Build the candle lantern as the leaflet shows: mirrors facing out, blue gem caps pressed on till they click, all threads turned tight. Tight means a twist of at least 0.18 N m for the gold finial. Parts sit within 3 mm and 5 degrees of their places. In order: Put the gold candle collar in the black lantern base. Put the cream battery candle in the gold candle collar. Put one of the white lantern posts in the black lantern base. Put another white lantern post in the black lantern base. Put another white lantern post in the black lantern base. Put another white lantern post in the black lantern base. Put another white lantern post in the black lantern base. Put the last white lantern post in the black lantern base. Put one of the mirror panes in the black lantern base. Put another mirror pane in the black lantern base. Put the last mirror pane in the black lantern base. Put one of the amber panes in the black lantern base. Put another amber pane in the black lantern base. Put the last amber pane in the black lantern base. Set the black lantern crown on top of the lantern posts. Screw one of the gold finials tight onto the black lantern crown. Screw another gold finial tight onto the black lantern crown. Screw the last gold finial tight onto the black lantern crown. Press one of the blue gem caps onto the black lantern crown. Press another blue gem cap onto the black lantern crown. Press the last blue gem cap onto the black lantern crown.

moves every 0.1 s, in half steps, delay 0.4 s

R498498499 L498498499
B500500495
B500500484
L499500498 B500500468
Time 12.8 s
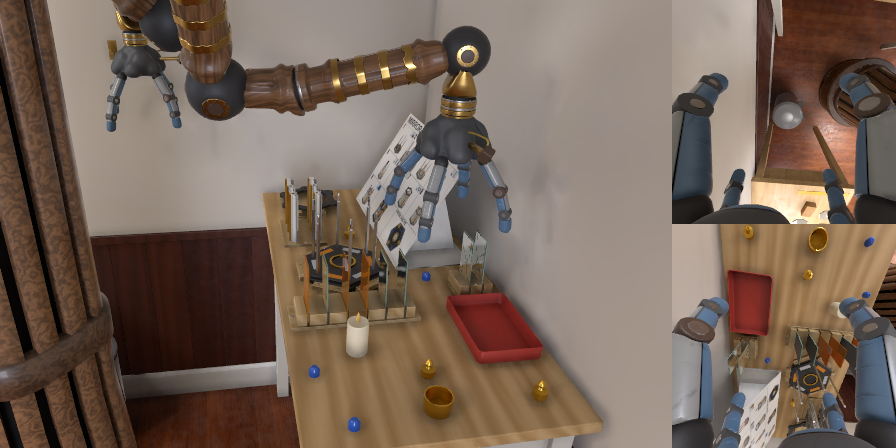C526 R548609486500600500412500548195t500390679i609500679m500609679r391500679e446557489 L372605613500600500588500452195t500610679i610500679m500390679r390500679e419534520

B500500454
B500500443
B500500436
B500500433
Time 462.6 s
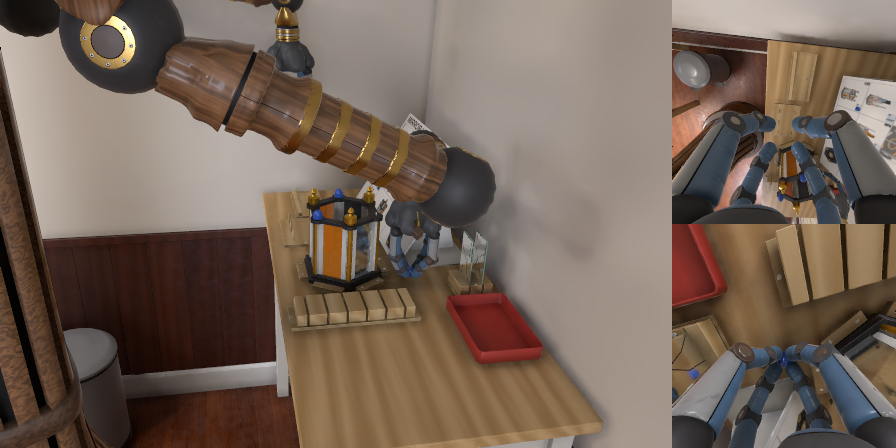C526 R542665528500600500436500577014t500483679i517500679m500517679r482501678e536574426 L466600615500600500548500588039t500529679i529500679m500471679r471500678e362518616

R490386501499494502500e520446504
R484386503501490502500
R472390504500484500500
R456400507498476501500
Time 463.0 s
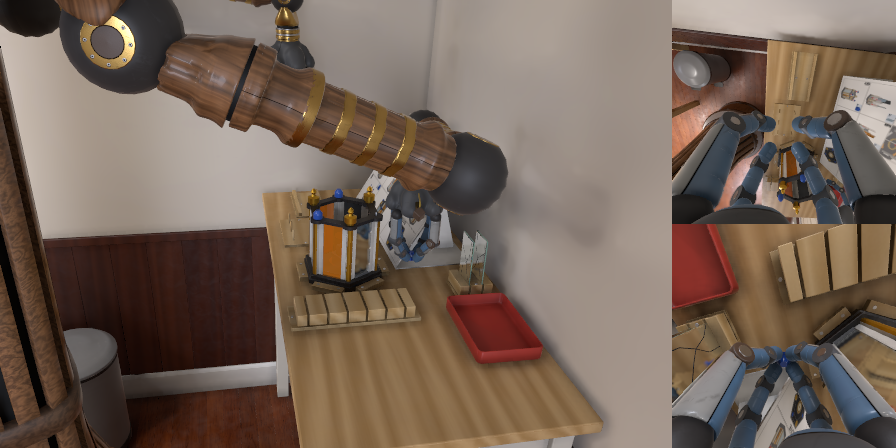C526 R541649528501600500435500576014t500483679i517500679m500517679r482501678e540565424 L466600615500600500548500588039t500529679i529500679m500471679r471500678e362518616

R436430511497462503500e505462532
R422464513497454503500e500474535
R434500511499462502500
R456524507501476502500
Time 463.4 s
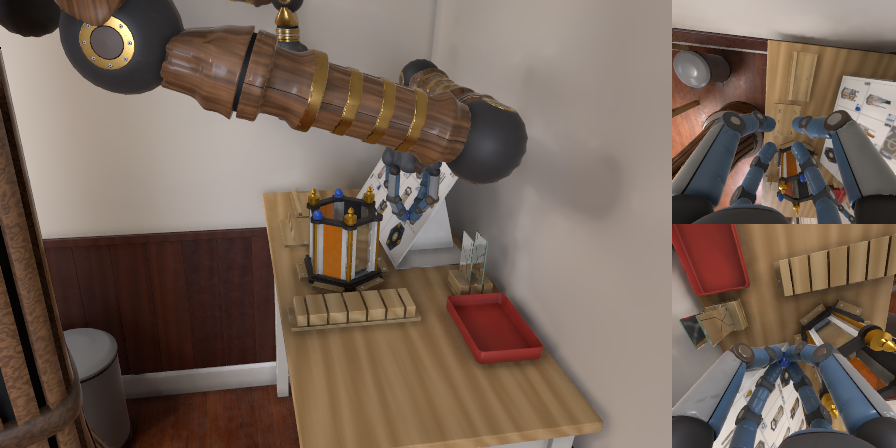C526 R535625530501600500426500568014t500483679i517500679m500517679r482501678e544554425 L466600615500600500548500588039t500529679i529500679m500471679r471500678e362518616

R478526502501488502500
R493514498
hold
R499500496
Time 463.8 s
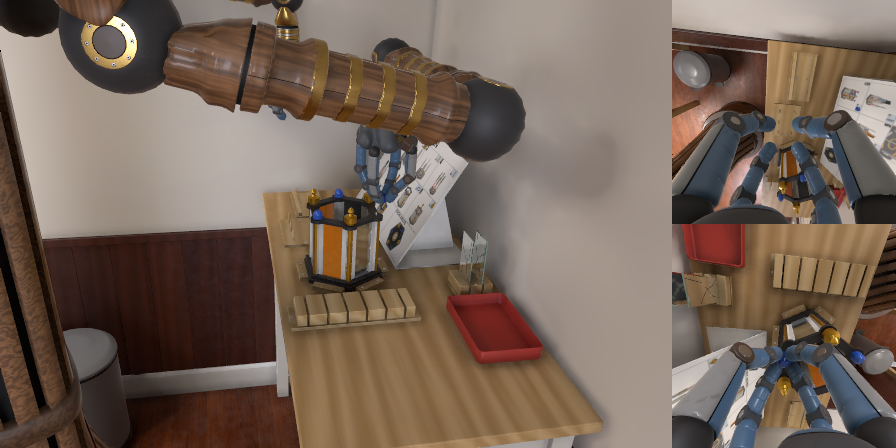C526 R522623532499600499411500545014t500483679i517500679m500517679r482501678e543552430 L466600616500600500548500588039t500529679i529500679m500471679r471500678e362518616

hold
hold
hold
R499500496501500498500
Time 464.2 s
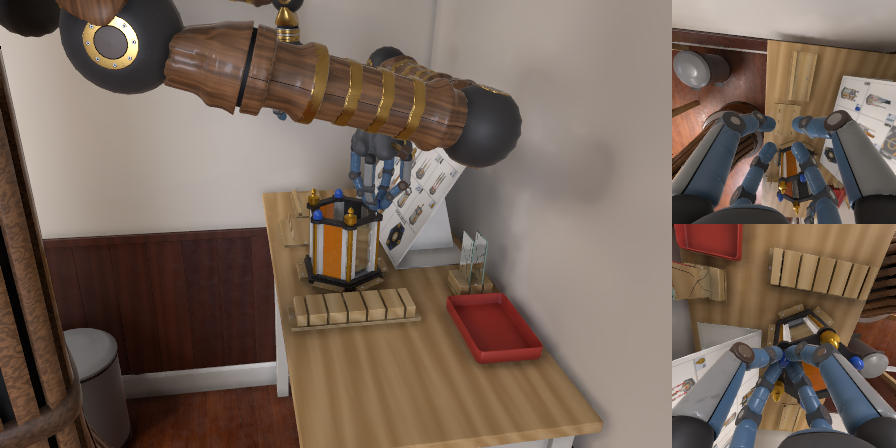C526 R521625532499600499410499543014t500483679i517500679m500517679r482501678e543554431 L466600615500600500548500588039t500529679i529500679m500471679r471500678e362518616

R499504496501500496500
R499508496
R499512498
R499512498i488501494m499485492
R499510496
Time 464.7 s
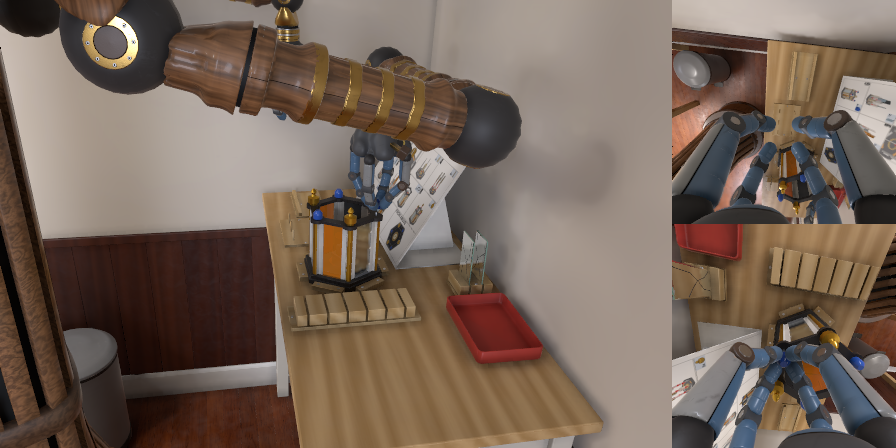C526 R521626532500600499410501543014t500483679i517500679m500517679r482501678e543554431 L466600615500600500548500588039t500529679i529500679m500471679r471500678e362518616

R499506496
hold
hold
R499504498t500510494i486501492m499484490r513499492
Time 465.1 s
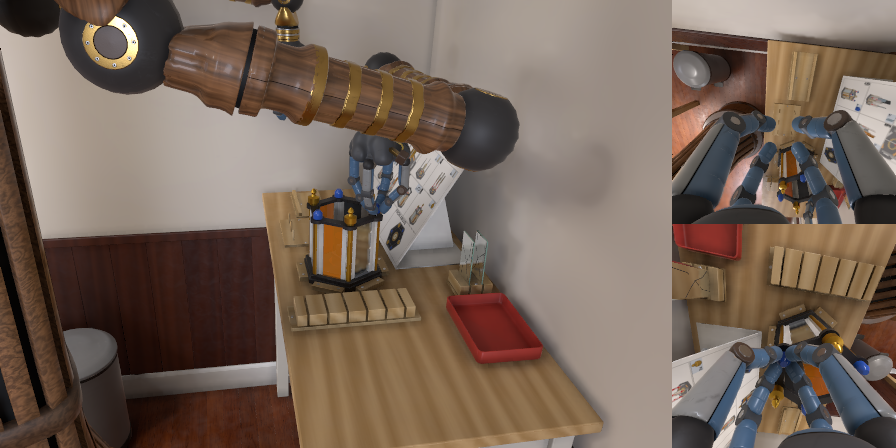C526 R521629532501600499410501543014t500483679i517500679m500517679r482500678e543555431 L466600615500600500548500588039t500529679i529500679m500471679r471500678e362518616

R499508498i485501491m499483490r515499492
R499510498t500511494
R499510496
R499512496
R499514498
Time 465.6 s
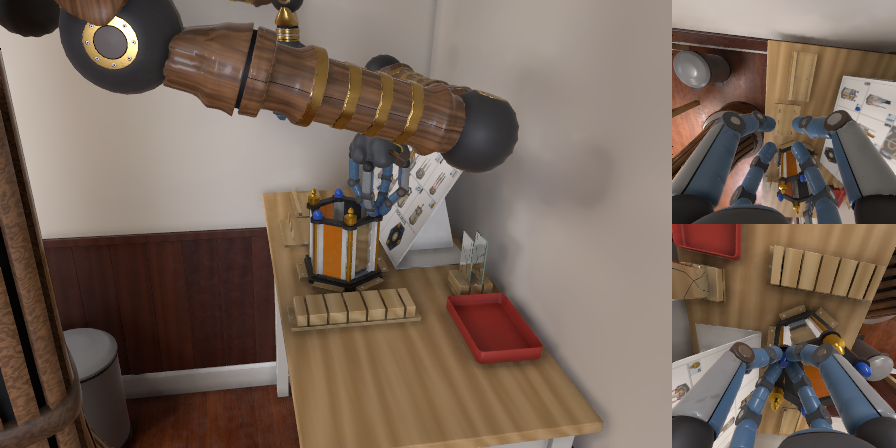C526 R521630532501600499410501543014t500483679i516500679m500517679r482500678e542556431 L466600615500600500548500588039t500529679i529500679m500471679r471500678e362518616

Ri489499494m502487493r513501493
hold
R499506498m502487493r512501493
R499500496i488499493
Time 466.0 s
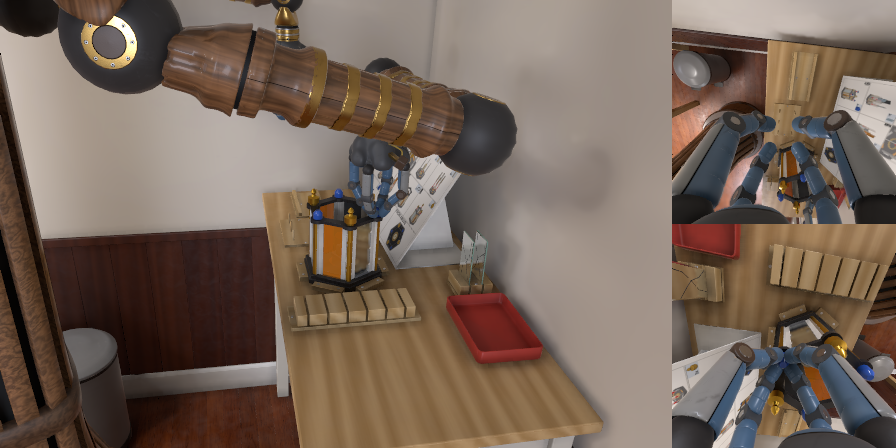C526 R521631532501600499410501543008t500486677i513501676m498513677r485499677e542557431 L466600615500600500548500588039t500529679i529500679m500471679r471500678e362518616

R499494496
R499490496
hold
hold
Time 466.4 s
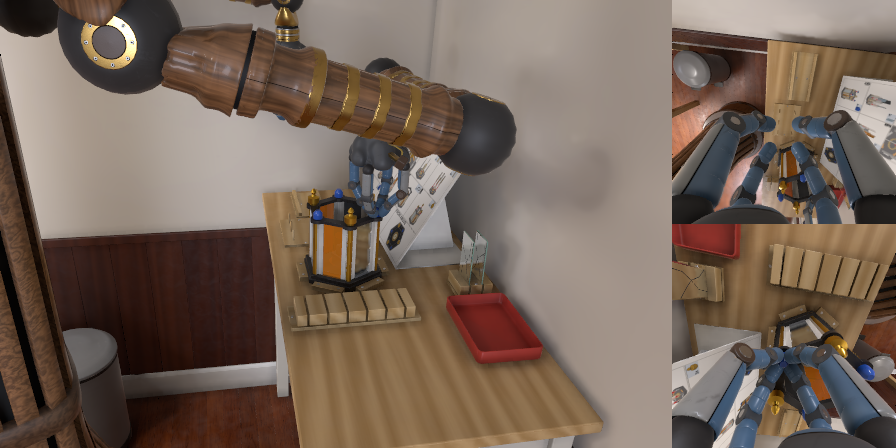C526 R521631533501600499410501543008t500486677i513501677m499513677r486499677e542557431 L466600615500600500548500588039t500529679i529500679m500471679r471500678e362518616

hold
hold
Rt500508495i490500494m501489493r511501494
R499496498t500503498i496500498m500496498r504500498
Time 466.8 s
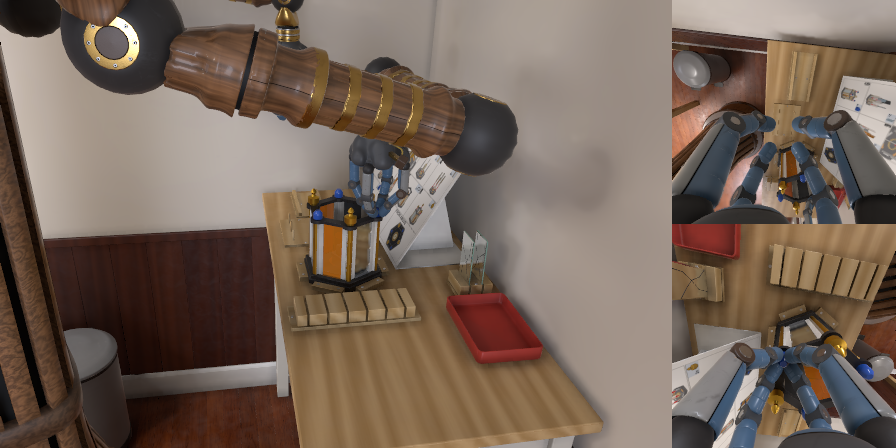C526 R521630533501600499410501543011t500484678i514501677m499515678r484499677e542556431 L466600615500600500548500588039t500529679i529500679m500471679r471500678e362518616

Rt500500499i499500500m500499500r500500499
Rt500500499i500500499m500500499r500500499
Rt500500499i500500499m500500499r500500499
R501494496t500499499i501500498m500501498r499500499
R499476496t500495499i505500499m500505499r495500499e504482505
R496454495t500488500i513499500m501513499r487501500
R491428484t500484501i517499502m501517501r483501502
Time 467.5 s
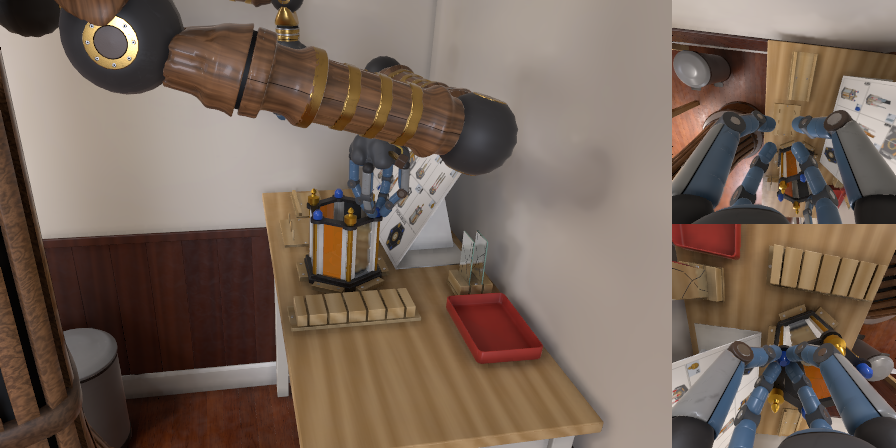C526 R521630533501600499410501543017t500481679i518501678m499518679r481499678e542556431 L466600615500600500548500588039t500529679i529500679m500471679r471500678e362518616

R483408472t500484501i518499502m501518502r483501502
R475402459i512500501m500512501r490500501e515456479
R468408449r495500500e515456473
R468424447499500502500m500502500e510468476
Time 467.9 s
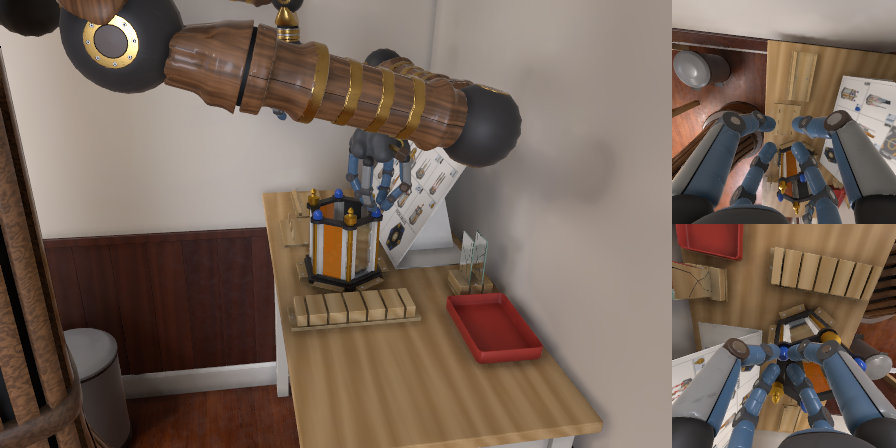C526 R520623532501600500410501543032t500473678i525500677m499525677r474499677e544551430 L466600615500600500548500588039t500529679i529500679m500471679r471500678e362518616

R474444454e506478479
R483470472
R492492486
R498502492
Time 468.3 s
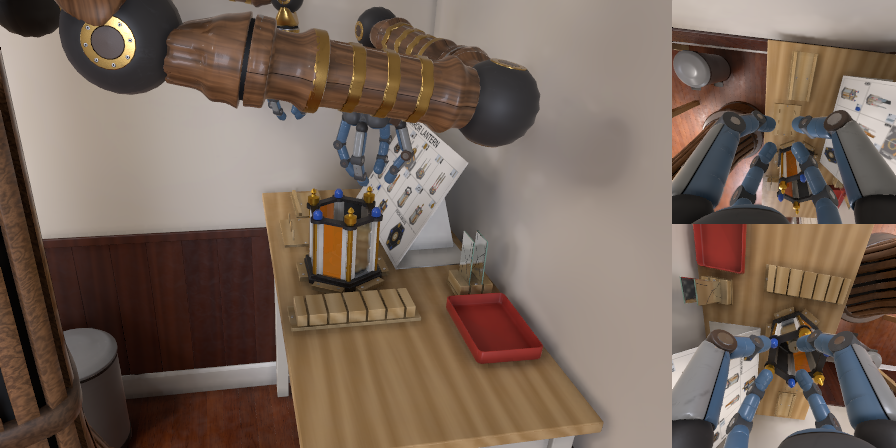C526 R514602523501600500410501543060t500460679i539500679m500539679r461500679e547542424 L466600615500600500548500588039t500529679i529500679m500471679r471500678e362518616

hold
hold
hold
hold
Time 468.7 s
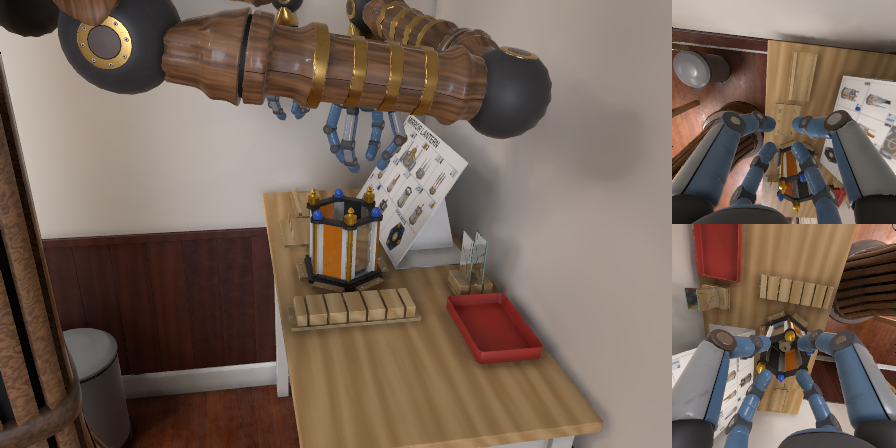C526 R511597518501600500410501543060t500460679i540500679m500540679r461500679e547541421 L466600615500600500548500588039t500529679i529500679m500471679r471500678e362518616

hold
hold
hold
hold
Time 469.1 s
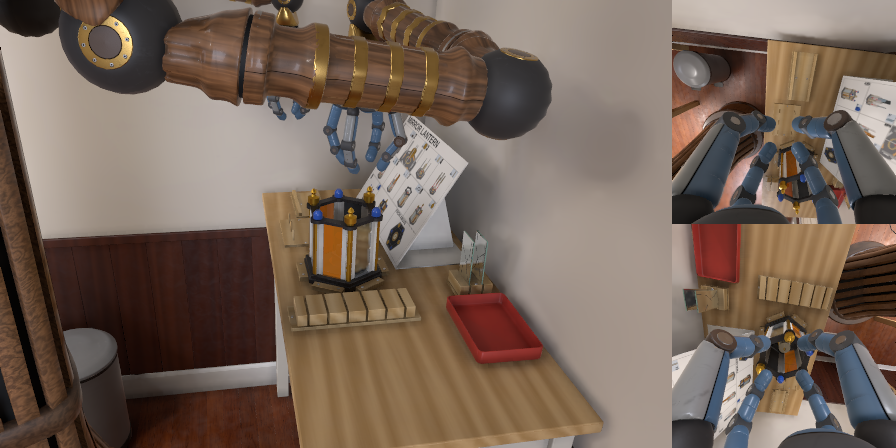C526 R511597518500600499410500543060t500460679i540500679m500540679r461500679e547541421 L466600615500600500548500588039t500529679i529500679m500471679r471500678e362518616

hold
hold
hold
hold
